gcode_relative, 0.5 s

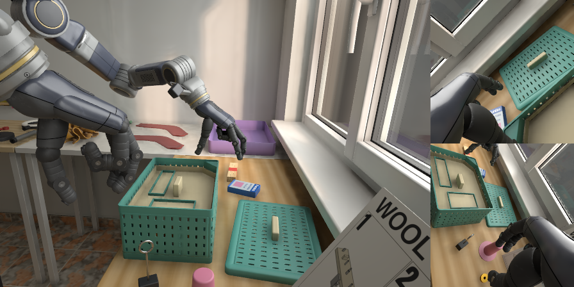R 402 -219 253, 0 0 -100, 71 71 0, 38, tips 15 20 124, 24 73 126, 7 73 125, -10 40 66, -22 39 60. L 535 182 158, 1 -1 -100, -99 17 -1, 96, tips 15 11 123, 23 -105 125, 6 -104 125, -10 -41 65, -21 -39 59. Base. Camera 560 -504 403, -5 95 -30, 100 6 2

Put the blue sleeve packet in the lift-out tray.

T1 G91 G1 X0.0 Y0.0 Z0.0 A0.0 B0.0 C0.0 S37.8
T2 G91 G1 X64.8 Y74.7 Z-37.4 A0.2 B0.4 C-8.4 S96.0
